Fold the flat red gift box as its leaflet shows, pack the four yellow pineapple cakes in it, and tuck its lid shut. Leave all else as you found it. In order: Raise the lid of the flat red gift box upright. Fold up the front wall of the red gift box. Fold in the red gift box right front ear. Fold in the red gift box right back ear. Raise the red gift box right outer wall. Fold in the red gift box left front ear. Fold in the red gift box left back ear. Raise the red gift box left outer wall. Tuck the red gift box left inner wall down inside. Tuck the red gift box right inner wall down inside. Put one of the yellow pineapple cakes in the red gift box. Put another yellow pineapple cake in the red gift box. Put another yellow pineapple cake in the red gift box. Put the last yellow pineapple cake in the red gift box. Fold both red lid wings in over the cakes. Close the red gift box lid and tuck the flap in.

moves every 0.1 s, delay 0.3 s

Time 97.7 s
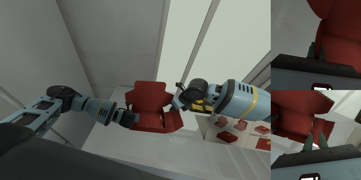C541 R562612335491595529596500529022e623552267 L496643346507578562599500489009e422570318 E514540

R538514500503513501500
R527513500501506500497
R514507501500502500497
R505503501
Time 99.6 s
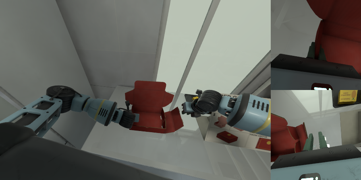C541 R582624336501593537599503489019e630558258 L497643346506578562599500489009e422570318 E514540

R472500505502500510500
R471500504503500511505
R469502504504500513500
R469505505505501514504
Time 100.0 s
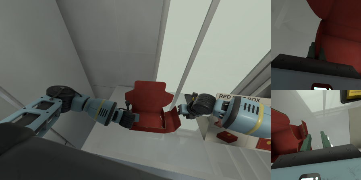C541 R574626337493592539599512489032e628560260 L497643346506578562599500489009e422570318 E514540

R471506505507502516500
R473508504508502516500
R479509503506502514500
R485508503503501511500e499510496
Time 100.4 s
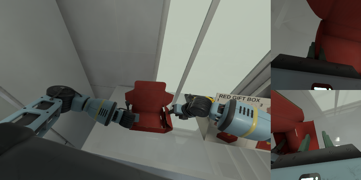C541 R561627338475585547594534489042e628566259 L497643346507578562599500489009e422571318 E514540

R488508502502500509500e499508498
R488508502502500508500
R488509502502501509500
R489509502502501507500
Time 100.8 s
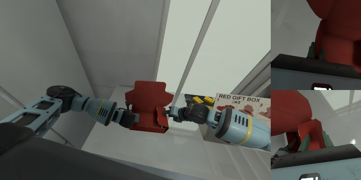C541 R553629339461575553585551490042e627572257 L497643346507578562599500489009e422571318 E514540

R493513501503502496500
R497516501503503484493
R499517501502503479500
R501516502499501478487
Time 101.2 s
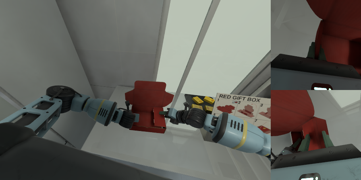C541 R548632340458570557582556491042e625578256 L496643346506578562599501489009e422570318 E514540

R500518501497500478500
R499518501497500478495e478498523
R503518501497500478500
R504517500496499480490
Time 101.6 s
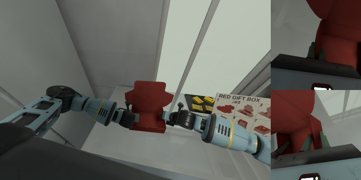C541 R549638340484579559595528489029e618580263 L496643346506578562599501489009e422570318 E514540

R505515500497500488490
R501511501498500496492
R501507501499500499492
R499505501499500500494
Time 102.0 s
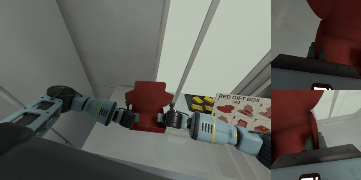C541 R550642340505582557599501489017e611579270 L497643346507578562599500489009e422571318 E514540

R499505501499500500495
hold
hold
hold
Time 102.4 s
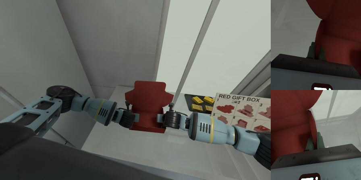C541 R551643340506582556599500489009e611579270 L496643346506578562599501489009e422571318 E514540

hold
hold
hold
hold
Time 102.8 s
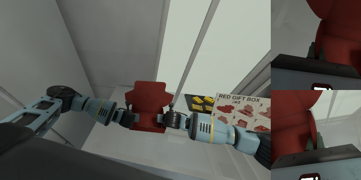C541 R551643340506582556599500489009e611579270 L496643346506578562599500489009e422571318 E514540

R502504502502500500500
R505503503505500500500
R506507503
R505511503504500500500
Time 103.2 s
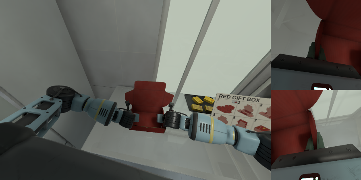C541 R551643340506582557599500489009e611579270 L496643346506578562599500489009e422571318 E514540

R505515503
R505520503503500500508
R506523503
R506523503501500500508
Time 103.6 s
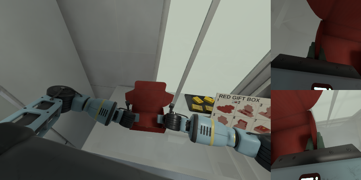C541 R551643341506579561599500489009e612580270 L497643347507578562599500489009e422571319 E514540

hold
hold
hold
R505513504e500504499
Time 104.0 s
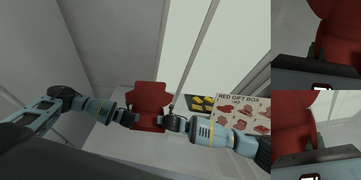C540 R551645341506579560599501489010e611582269 L497643347507578562599500489009e422571319 E514540

R504507504502500499500
R503501504
R503495504502500499514
R503494504
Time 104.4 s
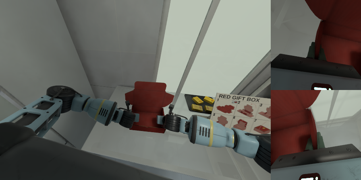C541 R551644340506580560599500489010e611580269 L497643346507578562599500489009e422571318 E514540

R502497503
hold
hold
hold
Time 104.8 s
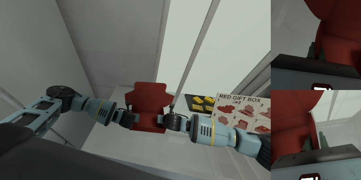C541 R552642340507579561599500489024e612580269 L496643346506578562599500489009e422570318 E514540

hold
hold
R500503500
hold
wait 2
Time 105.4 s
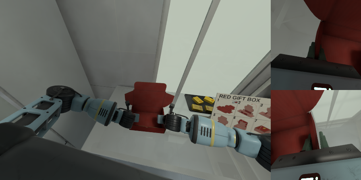C541 R552643340507579561599500489024e612580269 L496643346506578562599500489009e422570318 E514540

R500486495497500501506 L499510500500500500510
R500468489494500501516 L499508500500500500519
R501456484491501501500e511472503 L499505500
R504451480488503503510e512468503 L499500500501500500503
R514450477487509505500e516469496 L499488497499500500500
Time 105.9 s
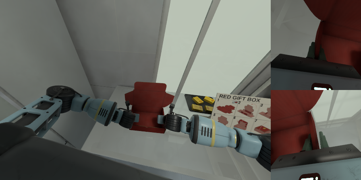C541 R552638338506580559599500489034e614576268 L496643346507579561599500489023e422571318 E514540

R525455475486517508509e519474489 L499473494497500500504
R533461476487523510500e521479483 L499460488495500501500
R538469476487528511507e522485479 L500457479492500501503
R540476479488529511500e522489477 L508461472490499501500
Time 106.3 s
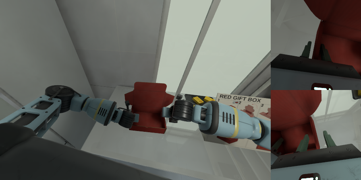C541 R556617329506589545598504479057e621563266 L496639344507580560599500489035e420567318 E514540

R540480482489529511504e521491476 L517467465489499502500
R535486485491525509500e517494478 L526477462490500502500
R527490489494519506500e512495483 L530484464492500501500
R514496495496510503500 L525492469494500501500
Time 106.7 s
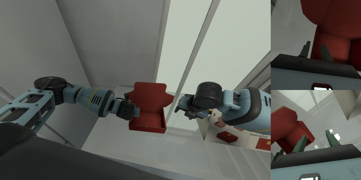C541 R572603320505596526580512441070e631558257 L498621335505586550599500490038e422558321 E514540

R504500499498503501500 L518497477495500501503
L510499488
R499502500
hold
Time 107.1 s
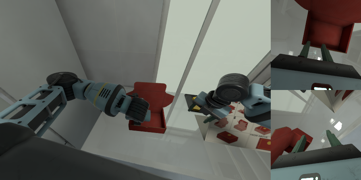C541 R581599316502598517563513423070e633556252 L509614320504591541599501489038e435557323 E514540

hold
R500501500
hold
hold
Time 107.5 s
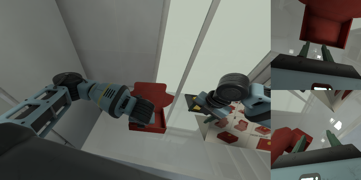C541 R581599316502598517563512423070e634556252 L511614318503592539599501489041e436557322 E514540

hold
hold
R500500499
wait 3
B499499502
B498497506
B496494512
B494490518
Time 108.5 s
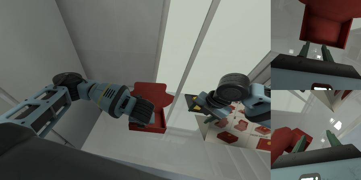C541 R581599315502598517563512423070e634556252 L511614318503592539599501489041e436557322 E514540

B492486525
B491482531
B489479537
B487476542
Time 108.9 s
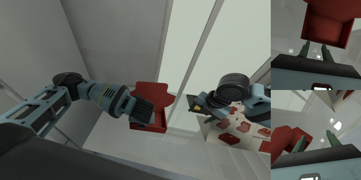C541 R581599315502598517563512423070e634556253 L511614318504592539599501489041e436557321 E514540

B486474547
B485471551
B483469555
B482467559
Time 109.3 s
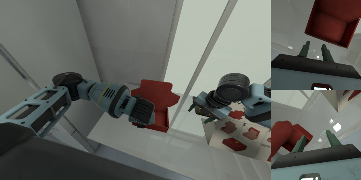C541 R581599315502599517563512423070e634556253 L511614318504592539599501489041e436557320 E514540

B482465562
B482463565
B481462566
B480461568
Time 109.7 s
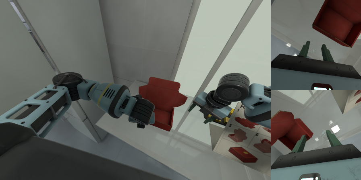C541 R581599315502598517563512423070e635556254 L511614318504592539599501489041e436557319 E514540

B480461569
B480460570
B480460570
B480461569
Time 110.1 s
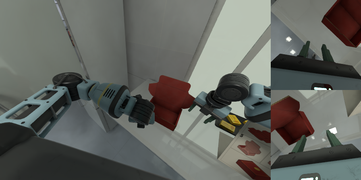C541 R581599315502599517563512423070e635556254 L511614318504592539599501489041e435557319 E514540

B480462567
B481463565
B482464563
B483466560
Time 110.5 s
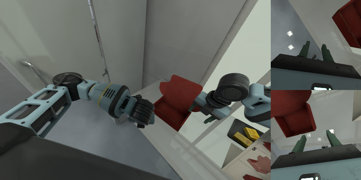C541 R581599315502599517563512423070e634556254 L511614318504592539599501489041e435557319 E514540

B484469556
B484471552
B485473547
B487476542
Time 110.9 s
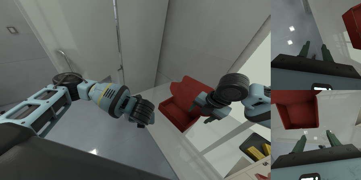C541 R581599315502598517563512423070e634556254 L511614318504592539599501489041e435557320 E514540

B489479537
B490482532
B492486526
B494490520
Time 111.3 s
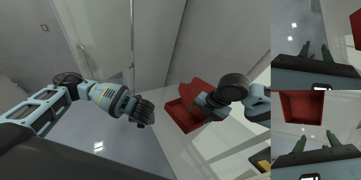C541 R581599315502598517563512423070e634556253 L511614318504592539599501489041e436557321 E514540

B496493513
B498496506
hold
hold
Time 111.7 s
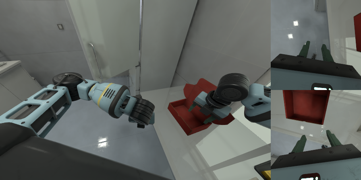C541 R581599315502598517563512423070e634556252 L511614318503592539599501489041e436557322 E514540

hold
hold
hold
R516503491499502500500
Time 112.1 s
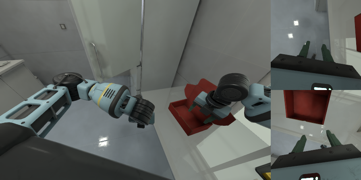C541 R581599315502598517563512423070e634556252 L511614318503592539599501489041e436557322 E514540

R532506481498503501500
R543509475496505503500
R548512472494507504504
R550513471493509506500
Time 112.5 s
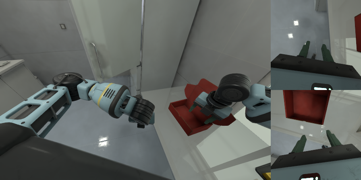C541 R586600312502599516561512422070e637556245 L511614318504592539599501489041e437557322 E514540

R550512471492509507500
R549513471492509508500
R547513471493510509504
R547514470493510509500
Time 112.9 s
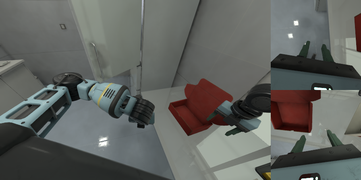C541 R607605300496600507551509414074e644556226 L511614318504592539599501489041e436557322 E514540

R547515470493510509500
R545516469494510509500
R544517468495511509505
R543519468496511508500
